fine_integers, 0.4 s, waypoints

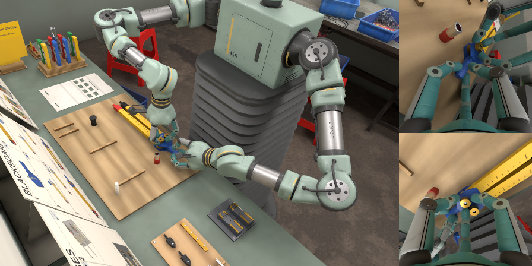R 382 -65 852, 0 0 -100, -92 -39 0, 27, tips 0 -21 146, 19 11 146, -19 11 146. L 363 3 830, 9 -86 -50, 4 -49 87, 14, tips 0 15 147, 14 -8 147, -13 -7 147. Base. Camera 855 556 1586, -54 -51 -67, -74 66 10
38243,-6506,85172,26118,-17401,-19,2731,0,-2129,14639,1883,1055,14648,-1908,1114,14638,36320,291,82996,20889,1034,721,1444,0,1451,14689,1387,-805,14687,-1343,-692,14653,0,0,0

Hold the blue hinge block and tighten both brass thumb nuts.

38204,-6493,84889,26128,-17400,-15,2539,0,-1927,14641,1687,952,14651,-1743,1010,14634,36331,396,82700,20952,1084,684,2858,0,1492,14677,-2610,-595,11989,2844,-891,11867,-8,2,0
